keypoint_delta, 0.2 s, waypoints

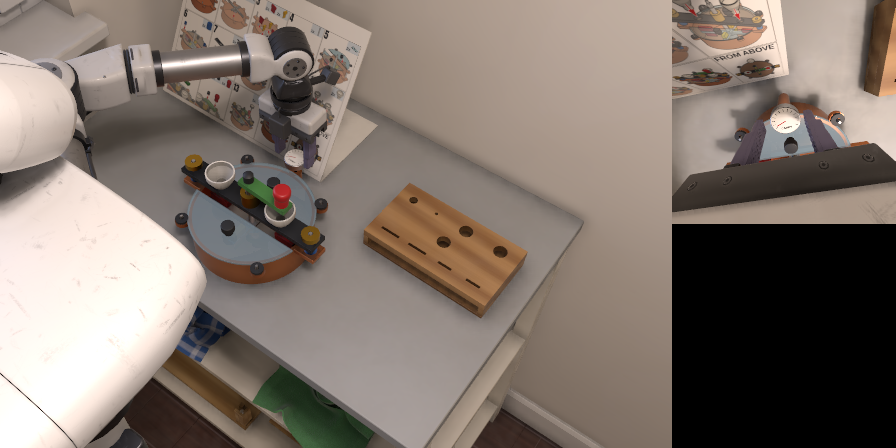R -68 1016 934, 0 100 -1, 81 0 -58, 54. Base. Camera 1949, 0 80 61, 100 -1 0

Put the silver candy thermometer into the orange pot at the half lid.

R500410500488500508512500492 B500500500
